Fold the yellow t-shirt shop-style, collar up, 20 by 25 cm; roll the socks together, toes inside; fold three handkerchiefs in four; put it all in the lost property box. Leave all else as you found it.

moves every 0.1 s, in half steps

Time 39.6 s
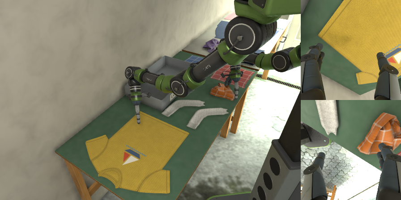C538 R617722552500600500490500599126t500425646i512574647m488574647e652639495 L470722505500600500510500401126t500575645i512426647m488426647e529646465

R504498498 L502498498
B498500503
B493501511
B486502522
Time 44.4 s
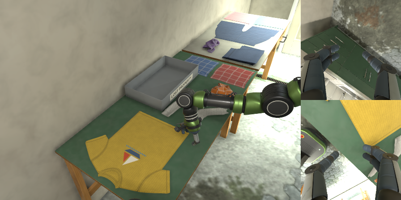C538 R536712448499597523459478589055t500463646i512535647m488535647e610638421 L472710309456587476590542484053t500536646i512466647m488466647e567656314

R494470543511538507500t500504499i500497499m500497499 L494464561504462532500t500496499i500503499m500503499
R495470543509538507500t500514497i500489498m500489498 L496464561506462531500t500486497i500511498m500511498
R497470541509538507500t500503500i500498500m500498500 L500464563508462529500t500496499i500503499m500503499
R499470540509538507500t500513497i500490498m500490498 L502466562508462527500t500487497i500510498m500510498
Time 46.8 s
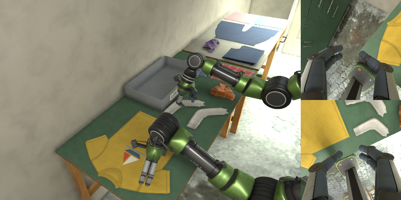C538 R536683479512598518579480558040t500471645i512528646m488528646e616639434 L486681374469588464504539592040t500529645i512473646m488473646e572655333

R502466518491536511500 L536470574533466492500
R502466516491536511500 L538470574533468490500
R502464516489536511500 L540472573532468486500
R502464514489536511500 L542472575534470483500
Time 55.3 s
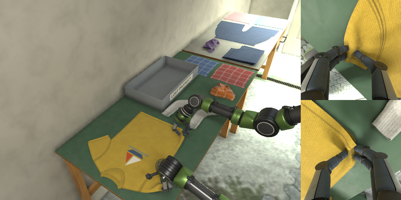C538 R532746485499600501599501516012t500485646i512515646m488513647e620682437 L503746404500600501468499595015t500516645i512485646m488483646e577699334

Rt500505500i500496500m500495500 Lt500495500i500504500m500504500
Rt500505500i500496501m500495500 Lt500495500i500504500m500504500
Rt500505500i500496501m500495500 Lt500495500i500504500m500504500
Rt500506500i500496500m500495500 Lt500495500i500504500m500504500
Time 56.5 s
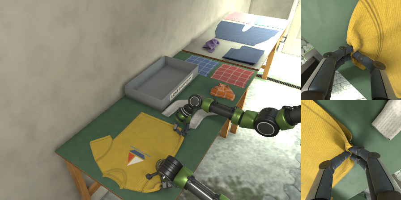C538 R532746485499600501599500516000t500491646i512505647m488504648e620682437 L503746404500600500468500595000t500513645i512498647m488496646e577699334

Rt500531480i500477487m500475485 Lt500499500i500501499m500499500
R504506499 Lt500487495i500510495m500508496
Lt500476488i500519490m500516491
Lt500471482i500523486m500521487
Lt500472483m500520488
hold
Lt500473484
hold
R504500499500500500500 L500496498500500500500
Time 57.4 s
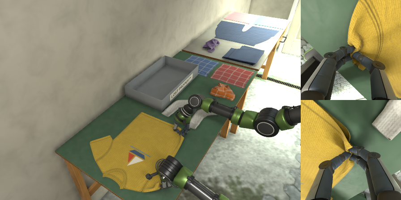C538 R532746485499600500599500516000t500492645i512504646m488503647e620682437 L503746404500600500468500595000t500511644i512500646m488499645e577699334

R504496499502500502500 L498484500502500502500
R506488499503500506500 L496470502503500506500
R506480499505500505500 L495456505505500507500
R508472497505500507500 L495448505505500507500
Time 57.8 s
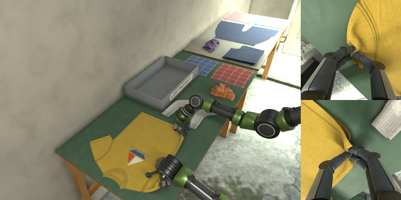C538 R532745485498600502599502516000t500492645i512504646m488503647e622684436 L502743404498600502468498595000t500511644i512500646m488499645e577700334

R506466497505500507500 L495444505505500505500
R505466495505500507500 L493442505505500505500
R504462498505500505500 L493438505503500506500
R506462497505500507500 L493434505505500509500
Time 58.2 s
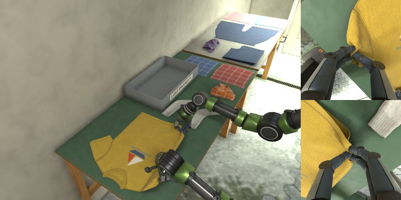C538 R533739485494600505599506516000t500492645i512504646m488503647e624687434 L501734405495600504468494595000t500511644i512500646m488499645e576699334

R507458495507500511500 L493428505507500511500
R511452493510500513500 L495422505510500513500
R515448490512500515500 L495416505510500515500
R517442488512500515500 L495410505510500515500
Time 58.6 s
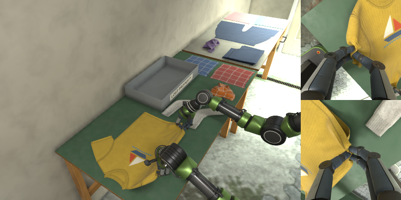C538 R534733484488599508598510516000t500492645i512504646m488503647e628691431 L500723406489599508468489594000t500511644i512500646m488499645e576699335

R519440488510500515500 L493406505510500515500
R518434486510500515500 L493400505512500515500
R520430485510500515500 L493394505512500517500
R522426485510500515500 L493390505512500517500
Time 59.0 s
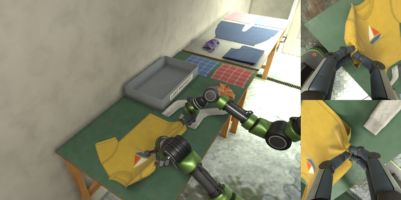C538 R536722482479597515597518517000t500492645i512504646m488503647e633695428 L498706408480597515470479593000t500511644i512500646m488499645e574698336

R524422483510500515500 L493386505510500515500
R520438485507500511500 L494408503507500511500
R513460490505500507500 L498442500
hold
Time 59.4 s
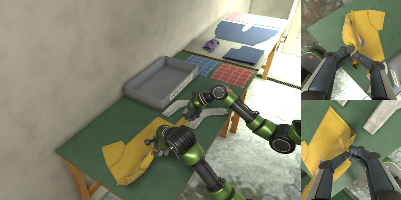C538 R539712480472594520595524518000t500492645i512504646m488503647e636697425 L497691409473594520472472592000t500511644i512500646m488499645e571695339

hold
R500498500
hold
hold
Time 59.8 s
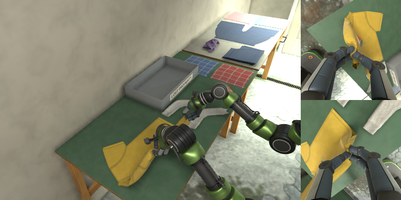C538 R539711480472594520595525518000t500492645i512504646m488503647e636697425 L497690409473594520472472592000t500511644i512500646m488499645e571695339

hold
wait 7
R507470495502500504500 L502470498503500506500
R511442493505500505500 L502442498505500507500
R515418490507500509500 L504416498507500511500
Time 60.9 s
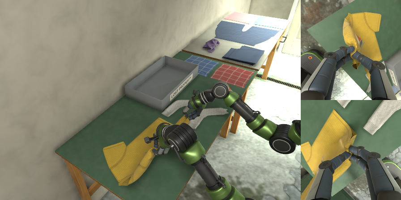C538 R540708480471593521595526518000t500492645i512504646m488503647e636697425 L496687409471593521472471592000t500511644i512500646m488499645e570695339

R515412490507500509500 L504410498509500511500
R517412490507500511500 L506410497509500511500
R515414490507500511500 L506412497509500511500
R515416490507500509500 L505414495507500511500
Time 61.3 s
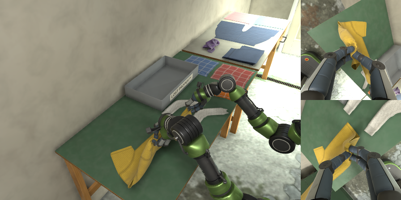C538 R542694478465591525593530520000t500492645i512504646m488503647e636697426 L497672408466590526474465590000t500511644i512500646m488499645e567692342

R515418488507500509500 L505418495507500511500
R517420488507500509500 L505420495508500513500
R517424488507500511500 L505422495507500511500
R517426490507500511500 L507424495508498513500
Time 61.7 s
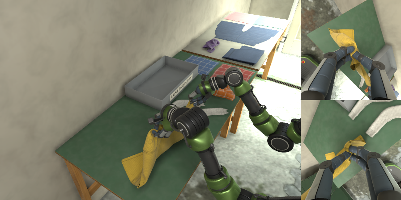C538 R544681477461587529592534521000t500492645i512504646m488503647e634696427 L497660408460587530477459588000t500511644i512500646m488499645e563688345

R515428490507500511500 L507426495507498511500
R515430490507500509500 L507430495509500511500
R515432488507500509500 L507432495509500511500
R515436488507500509500 L507434493509500511500
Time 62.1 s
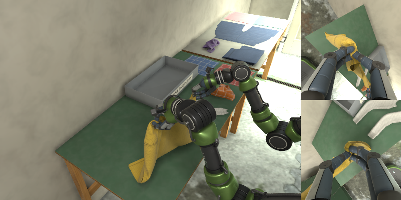C538 R546670475456584532589539522000t500492645i512504646m488503647e633695428 L498648408455583533479454586000t500511644i512500646m488499645e560685347

R515438488507500509500 L507436493507500511500
R517440490507500509500 L509440493505500509500
R517442490505500507500 L509442493505500507500
R517444490505500507500 L509444493505500505500
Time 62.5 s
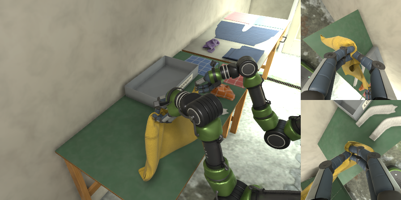C538 R548660474452580535587542524000t500492645i512504646m488503647e631693429 L499638407450579536482449584000t500511644i512500646m488499645e557682350

R515446490 L509444493505500505500
R515448488505500505500 L511446493503500506500
R515448488505500505500 L513448490503500506500
R515450488505500505500 L513450490503500506500
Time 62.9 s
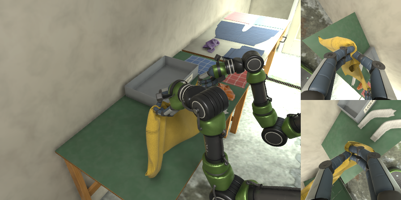C538 R550652472449578537586544525000t500492645i512504646m488503647e628691431 L500630406448576538483447583000t500511644i512500646m488499645e554677352

R515450490503500506500 L515452488
R515452490503500506500 L515452488502500504500
R515454490503500506500 L517454488502500504500
R515456490505500505500 L517454488505500505500
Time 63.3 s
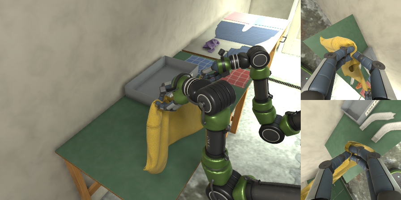C538 R552644471447575538585547526000t500492645i512504646m488503647e625688433 L502622404446575539484446582000t500511644i512500646m488499645e551673355

R517458490505500505500 L517458488
R517460488505500505500 L519460488505500505500
R517462488505500505500 L519462488
R515466488505500505500 L518464486503500506500
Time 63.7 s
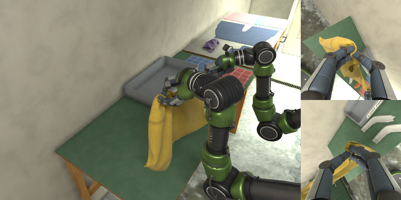C538 R554637469444573540583548527000t500492645i512504646m488503647e623686435 L505616403445572541486443581000t500511644i512500646m488499645e549670356

R515470490505500505500 L518468486502500504500
R511476493 L513478490
hold
L504494498
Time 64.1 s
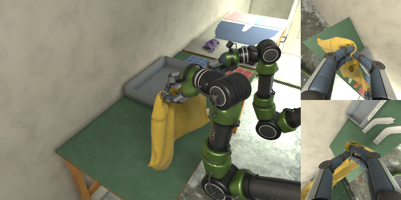C538 R556633468443571542582550528000t500492645i512504646m488503647e622685435 L506612401443571542487442581000t500511644i512500646m488499645e548667358

hold
hold
hold
L504498498
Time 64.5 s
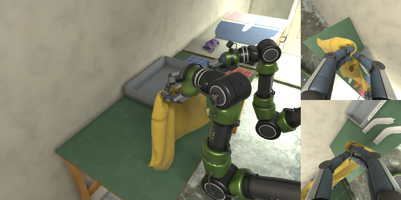C538 R556633468443571542582550528000t500492645i512504646m488503647e622685435 L506611401443571542487442581000t500511644i512500646m488499645e548667358

hold
hold
hold
hold
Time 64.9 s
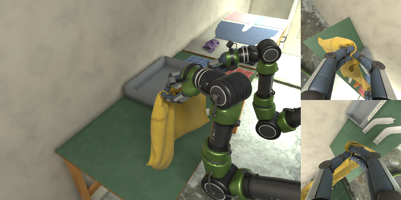C538 R556633468443571542582550528000t500492645i512504646m488503647e622685435 L507611401443571542487442581000t500511644i512500646m488499645e548667358

hold
hold
hold
hold
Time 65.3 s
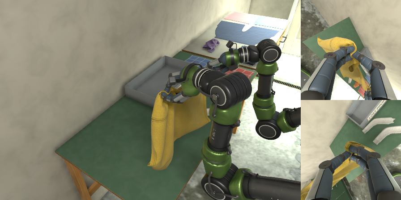C538 R556633468443571542582550528000t500492645i512504646m488503647e622685435 L507611401443571542487442581000t500511644i512500646m488499645e548667358

hold
hold
hold
hold
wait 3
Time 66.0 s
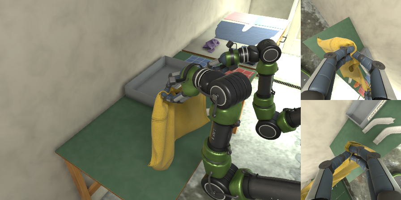C538 R556633468443571542582550528000t500492645i512504646m488503647e622685435 L507611401443571542487442581000t500511644i512500646m488499645e548667358

hold
hold
hold
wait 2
R511510493500500502500 L511506491500500502500
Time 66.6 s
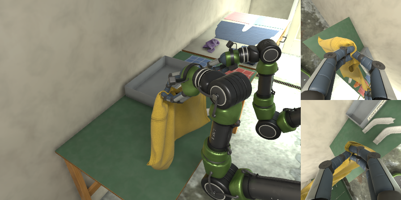C538 R556633468443571542582550528000t500492645i512504646m488503647e622685435 L507611401443571542487442581000t500511644i512500646m488499645e548667358

R520520485 L520514485
R526528481 L526522481
R526530481 L526522481502500502500
R520530483 L520526485
